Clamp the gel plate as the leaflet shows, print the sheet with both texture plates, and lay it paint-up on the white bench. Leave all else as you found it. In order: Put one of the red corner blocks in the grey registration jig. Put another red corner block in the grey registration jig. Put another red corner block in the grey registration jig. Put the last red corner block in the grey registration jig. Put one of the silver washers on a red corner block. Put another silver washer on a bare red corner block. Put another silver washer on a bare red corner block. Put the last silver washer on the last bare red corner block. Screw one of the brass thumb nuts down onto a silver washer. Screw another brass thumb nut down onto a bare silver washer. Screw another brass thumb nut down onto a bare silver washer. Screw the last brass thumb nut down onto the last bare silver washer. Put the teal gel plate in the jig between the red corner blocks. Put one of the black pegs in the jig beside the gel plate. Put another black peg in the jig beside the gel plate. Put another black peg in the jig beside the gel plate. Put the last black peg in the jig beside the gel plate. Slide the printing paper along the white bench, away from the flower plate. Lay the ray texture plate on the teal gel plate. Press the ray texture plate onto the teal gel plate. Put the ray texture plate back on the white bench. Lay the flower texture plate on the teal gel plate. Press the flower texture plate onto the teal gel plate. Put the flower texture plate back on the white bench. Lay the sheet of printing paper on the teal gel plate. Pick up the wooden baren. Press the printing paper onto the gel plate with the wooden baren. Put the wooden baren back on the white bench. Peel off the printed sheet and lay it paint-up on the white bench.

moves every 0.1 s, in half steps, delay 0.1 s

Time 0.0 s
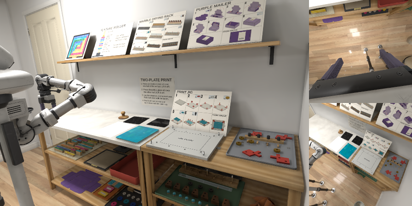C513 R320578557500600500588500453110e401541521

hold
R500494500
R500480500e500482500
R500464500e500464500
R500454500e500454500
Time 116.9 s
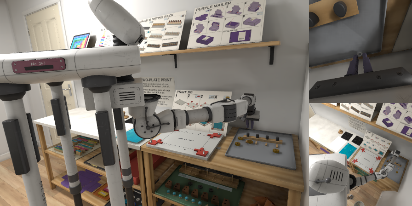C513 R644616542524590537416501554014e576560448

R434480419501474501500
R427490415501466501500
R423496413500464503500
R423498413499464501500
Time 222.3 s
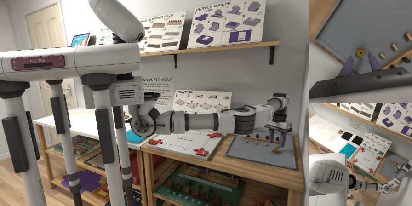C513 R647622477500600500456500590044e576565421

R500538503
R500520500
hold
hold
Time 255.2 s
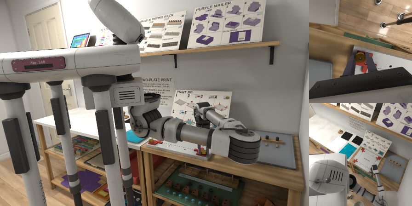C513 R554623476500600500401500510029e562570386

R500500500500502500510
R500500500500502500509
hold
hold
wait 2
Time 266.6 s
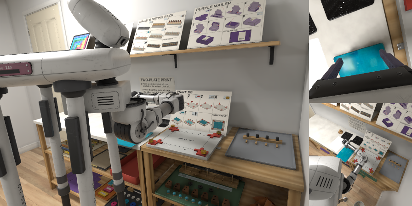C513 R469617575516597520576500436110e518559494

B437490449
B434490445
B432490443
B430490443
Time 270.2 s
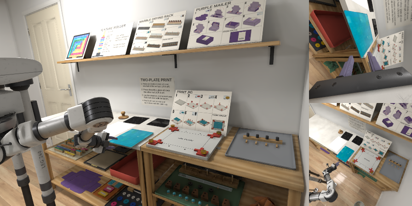C513 R434617511550543576523410536042e448542406

hold
hold
hold
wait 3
R501516524516502490500
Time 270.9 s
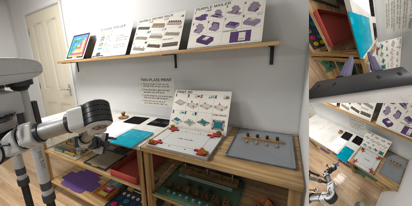C513 R434617511549543576523410536042e448542405

R500534547530502479500
R496546556536502477500e510632560
R496544554536502477500
R497538552534502478500e489602561
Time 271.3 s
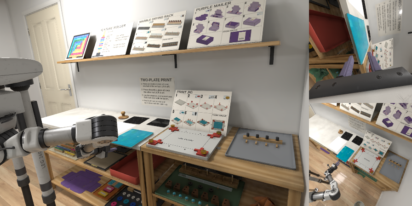C513 R434624521554519582511402516042e450567416

R503532550527502482500
R510518543514502489500
R518508536
R523502533
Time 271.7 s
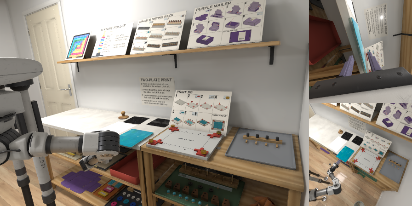C513 R435629531557500582500400500042e448578424

R522502532500500500460e497496517
R514500520500500500460
R504498507500500500460
hold
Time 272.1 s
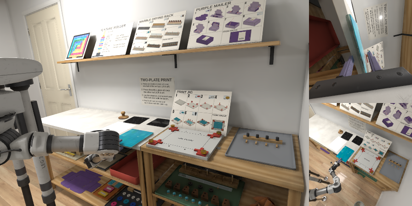C513 R439629536557500582500400500039e447577427

R500500500500500500460
hold
hold
hold
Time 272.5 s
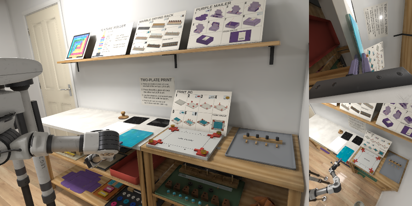C513 R439629536557500582499400500009e447577427

hold
hold
R500478500
R500454500e507468490
R501422499e509450486
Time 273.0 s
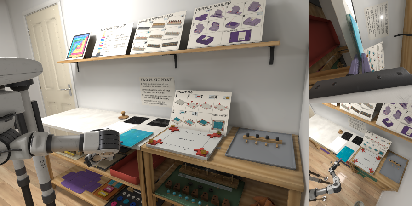C513 R439625536557502582501400502009e448574426

R501402499e507442485
R501392501
R501398501e503436483
R500432500
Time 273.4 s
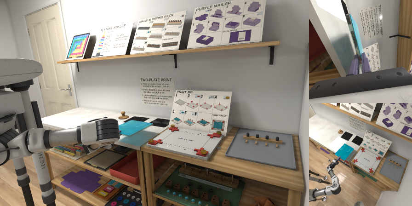C513 R439605536557502582501400502009e449560422

hold
hold
hold
R500496500
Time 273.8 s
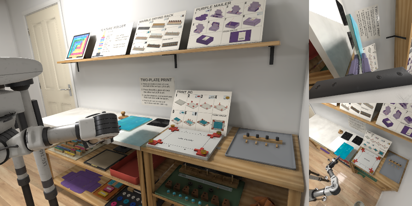C513 R439602536557501582501400501009e449558421

B498503503
B494508508
B490513514
B485518520
B481523525
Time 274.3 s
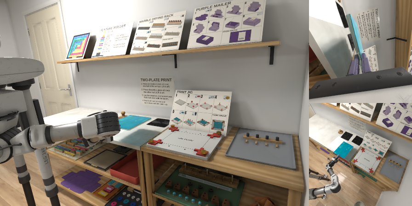C513 R436602544554501584501400501009e450558433

R499498501506498497500 B477528530
B474531535
B471534538
R500496500503502497500 B469537541
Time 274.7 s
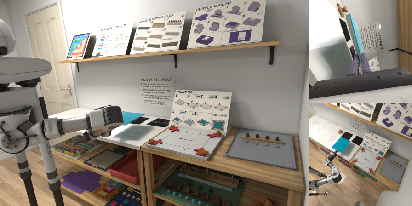C513 R421602576544500590501400500009e448558463

B467540544
B466541546
B465541546
B464541546
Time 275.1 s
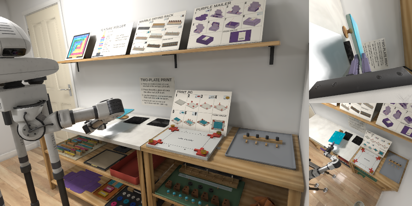C513 R403602607534500594500400500009e440558504

B465541545
B466540544
B468538542
B470535540
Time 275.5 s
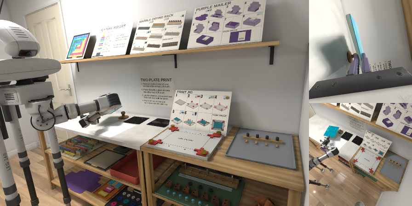C513 R373602644520500598500400500009e428558543

B473532536
B477529531
R501496499506500500500 B480525526
B484520522
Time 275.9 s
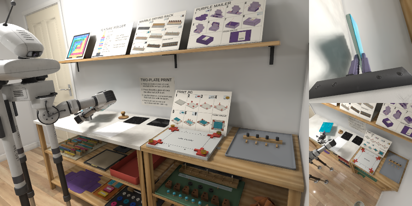C513 R353602664511500599500400500009e416559570

B488514517
B493509510
R500496497 B497504504
hold
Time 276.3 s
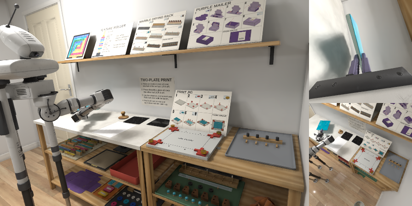C513 R343602672507500600500400500009e411559579

hold
R542498471504514502500
R583498445503530503500e533500463
R605498433503536503500
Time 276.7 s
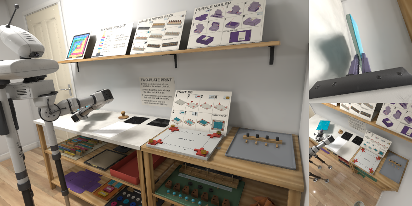C513 R349602668514500599501400500009e414559575

R599494433503534503500
R601498432503536503500
R601496432503536503500
R601498432503534503500
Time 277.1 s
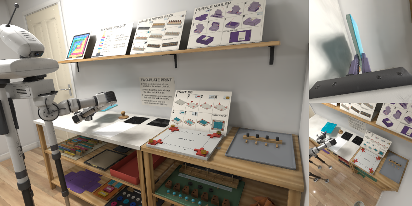C513 R370602653540502592503400500009e422562563

R601496432501534501500
R602496430501536501500
R601496429501536501500
R599498427501536501500
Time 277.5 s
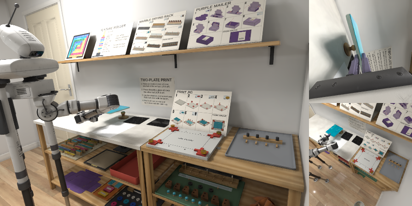C513 R392602639562504578506400501009e428565548

R599498427503536500500
R599498427503536500500
R599498427501534501500
R596496427501534501500
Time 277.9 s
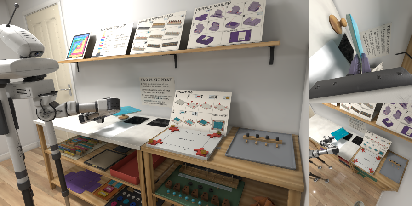C513 R413602623580507559509400500009e432567532

R595496426501536499500
R595498426501536499500
R595498426500534500500
R594496427500534500500
